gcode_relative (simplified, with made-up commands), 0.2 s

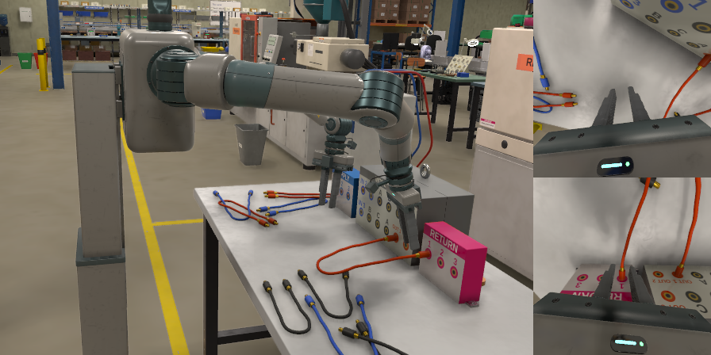R 701 -256 966, 28 -3 -96, 13 99 1, 32. L 596 90 967, -12 -9 -99, 55 -84 1, 29. Base. Camera -99 -1466 1544, 29 92 -28, 96 -29 3

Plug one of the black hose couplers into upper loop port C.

T1 G91 G1 X-51.3 Y0.9 Z-2.5 A1.3 B6.4 C-12.9 S32.0
T2 G91 G1 X-22.4 Y43.9 Z6.3 A-5.9 B7.3 C9.3 S29.0
